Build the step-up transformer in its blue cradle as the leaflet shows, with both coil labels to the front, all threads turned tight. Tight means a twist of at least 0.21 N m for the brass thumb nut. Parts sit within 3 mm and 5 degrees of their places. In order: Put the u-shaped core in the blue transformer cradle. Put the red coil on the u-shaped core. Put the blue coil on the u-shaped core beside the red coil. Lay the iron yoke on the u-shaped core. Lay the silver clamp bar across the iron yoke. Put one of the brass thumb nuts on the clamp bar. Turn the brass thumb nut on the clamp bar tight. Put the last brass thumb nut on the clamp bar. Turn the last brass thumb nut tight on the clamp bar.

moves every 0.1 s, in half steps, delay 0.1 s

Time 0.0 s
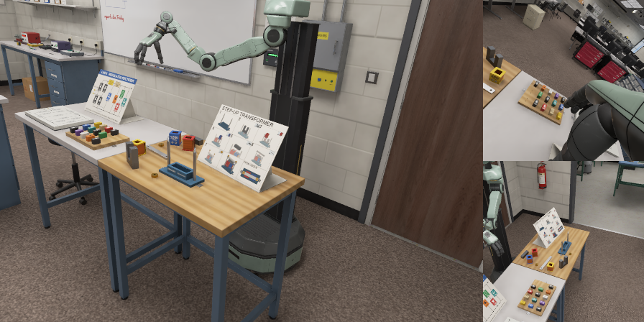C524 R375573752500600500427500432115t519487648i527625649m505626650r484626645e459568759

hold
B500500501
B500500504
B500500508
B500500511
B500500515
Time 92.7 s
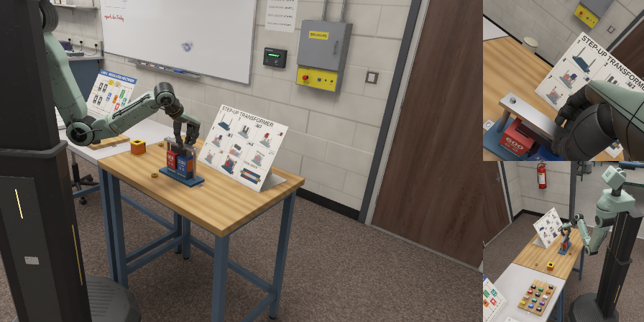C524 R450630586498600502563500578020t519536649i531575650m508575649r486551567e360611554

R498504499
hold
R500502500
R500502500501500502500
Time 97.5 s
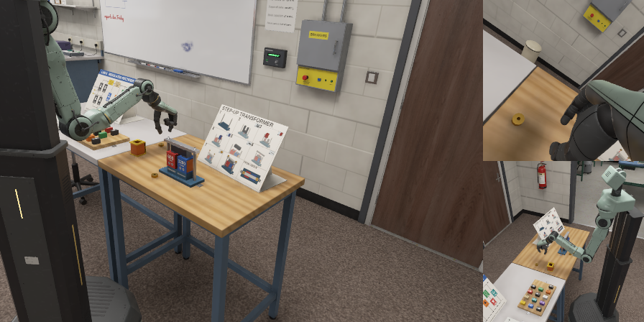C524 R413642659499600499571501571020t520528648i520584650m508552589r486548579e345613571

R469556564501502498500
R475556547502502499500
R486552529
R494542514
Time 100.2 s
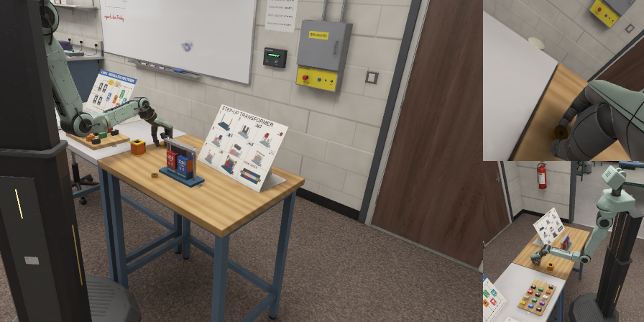C524 R405666675500600500573500569013t519532649i521577650m508552590r486548580e344612576

Rt503519495i503483495
R499498498t502518495m500500496r500500496
R500488494t502518495m500500496r500500497
R505476488500498500500i502483495m500500496r500500497
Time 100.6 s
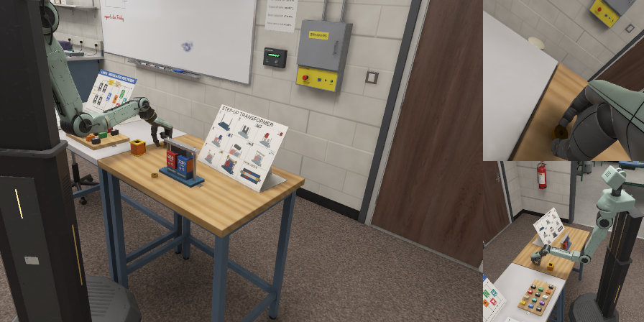C524 R405666675499600500573500569010t519534648i521576650m508552585r486549575e344612576

R509466474500496500500m500500496r500501497
R512458459500494500500
R518454442500490500500t503517495m500500496r500501497
R524450430500488500500
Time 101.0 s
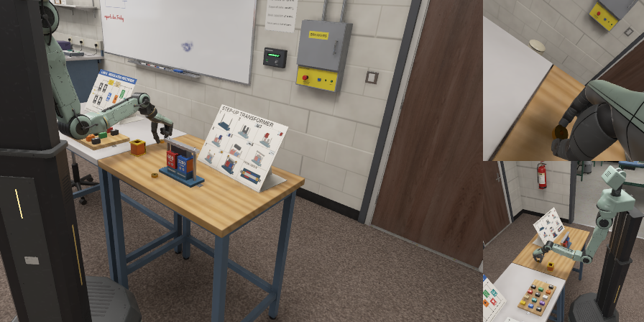C524 R407658668500600501570500572010t519534648i521576650m508552580r486549572e343613572

R526450423500488500500m500501497r500501497
R527450418498488501500
R529450416498488501500
R528450414498488501500t503517496m500501499r500501499
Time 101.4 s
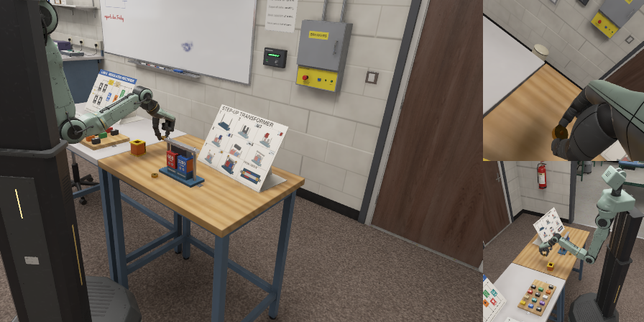C524 R413646650500600501563499578010t519535648i521576650m508553577r486551568e341614564

R530450413498486501500
R530450413498486501500
R530450413498488501500
R529450416498488501500
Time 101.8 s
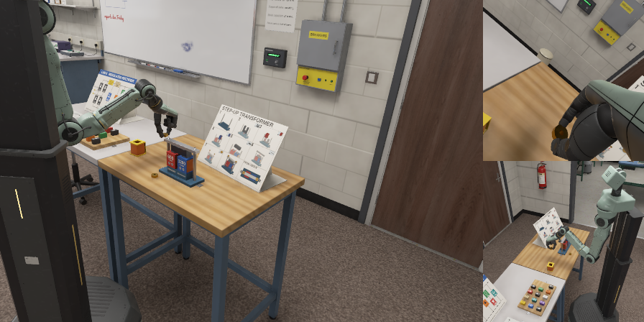C524 R420635631500600501554499584011t519535648i521576650m508554576r486551568e341615560

R529452416496486501500
R529456416496486501500
R526462423498488501500
R524474434499490502500
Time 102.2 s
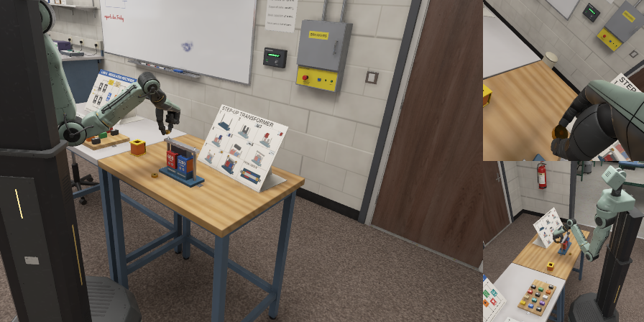C524 R426625612501600501546499589011t519535648i521576650m508554576r486551568e347614559

R518490450499494502500
R513506467498496501500
R507506483
hold
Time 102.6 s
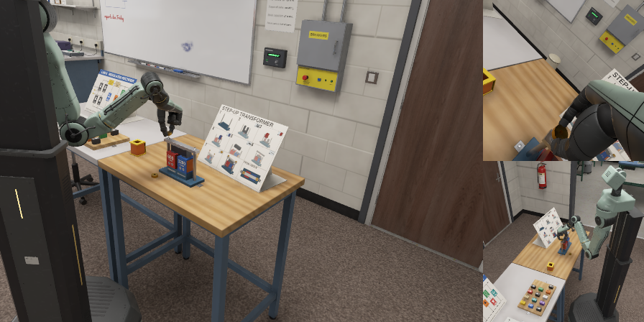C524 R430624603500600501541499591011t519535648i521576650m508554576r486551568e351613557

R500500500498500501500
hold
hold
R498502501502500499500
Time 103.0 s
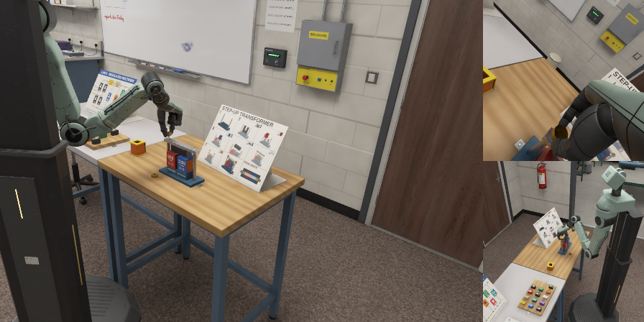C524 R430624602500600500541500591011t519535648i521576650m508554576r486551568e351613557

R496504501503498497500
R498508501
R500510500
R499510498
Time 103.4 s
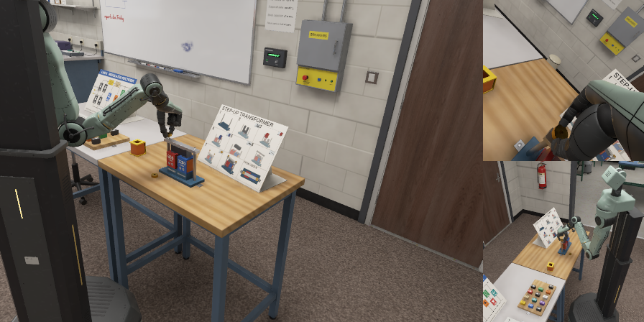C524 R429625603501600502540498591011t519534648i521576650m508554576r486551568e350614557

R500510500
R498506501
R500500500
R500500500
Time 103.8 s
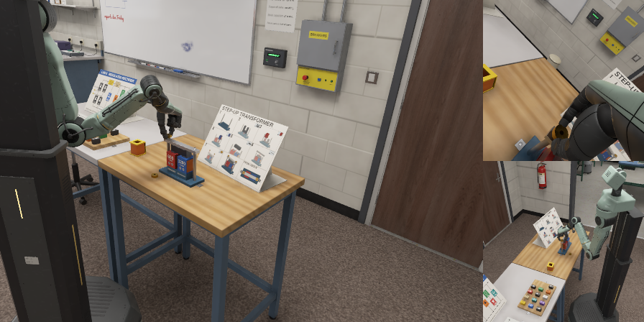C524 R429626602501600502540498591011t519535648i521576650m508554576r486551568e349614557

hold
hold
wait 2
R500500500500520500500
R500500500500540500500
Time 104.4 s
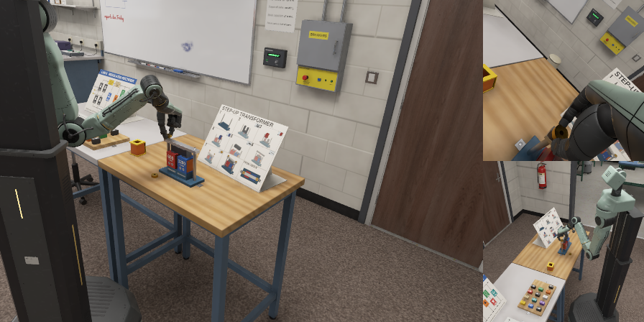C524 R429626602501600502540498591011t519534649i521576650m508554576r486551568e349614557

R498500501500550500500
R498500501499556498500
R500500500499558498500t505517495
R500500500499554498500
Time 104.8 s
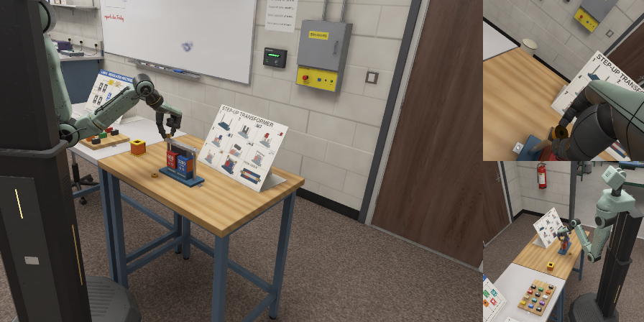C524 R429626602501600501571498571011t519535648i521576650m508554576r486551568e341615556

R498500501499534498500
hold
hold
Rt503513497i502487496
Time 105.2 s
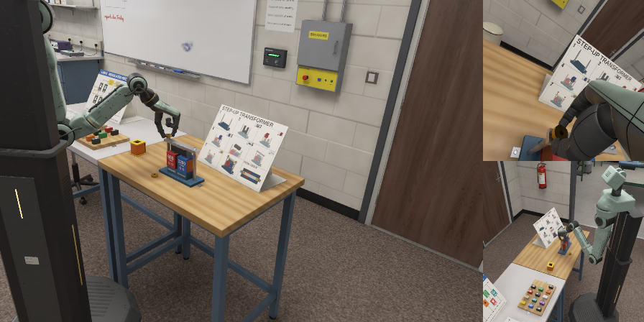C524 R429626602502600500587498550011t520535648i521576650m508554576r486551568e337615556

Rt501504499i501496499
Rt500499500i500501500
hold
Rt500499500
Ri500500499
Rt500497500i499502500
Rt501493500i499508500m500499503r500499503
Rt500494500m500500505r500498507
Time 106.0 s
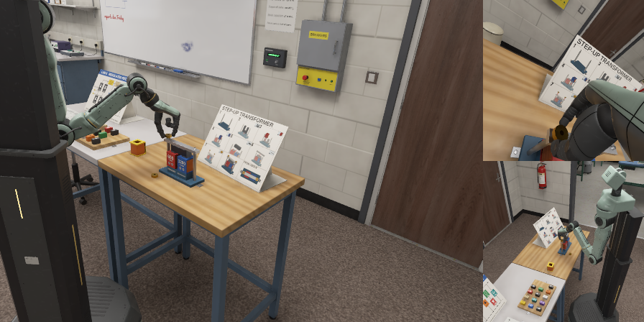C524 R429626602503600500586498550015t519532648i520579650m508554576r486551568e337615556

Rt500497500i499504500m500497507r500497508
Rm500499509r500498507
Rt500501500i500499500m500500508r500499505
R499500498m500502504
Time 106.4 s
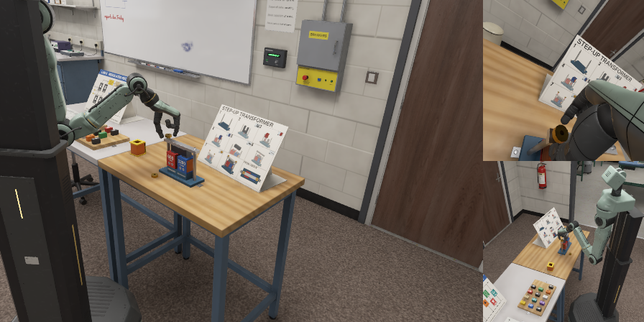C524 R429626602502600500586498550022t520527649i519586650m508551584r486548576e337615556

R493504496499500504500m500501502r500500502
R484506490500500506500m500500502
R482504474
R482502462
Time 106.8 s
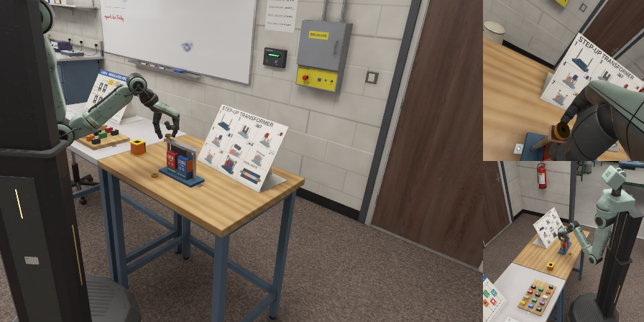C524 R428627601500600500587500550022t520527649i520586650m508552589r486548579e336615555

R480500462
R475500474i501489498
R471500494i502487498
R473500513i502486498
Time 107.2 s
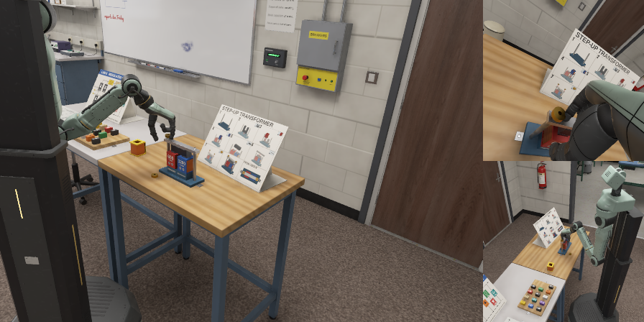C524 R424627594500600500587500550026t520527649i518593651m508552590r486548579e331615553

R479500534i502488498
R486502548i501493499
R501504550i500502501
R515504541i499507502
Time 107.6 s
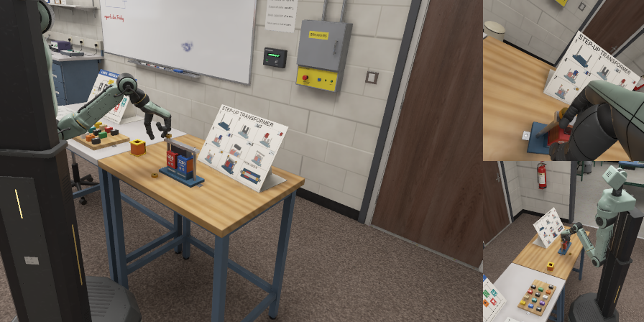C524 R420626598500600500587500549016t520527649i521573647m508552590r486548579e329615552

R524502524i498511503
R527500506i498511502
R522498489500500500500i498509501
R515498474i498507501
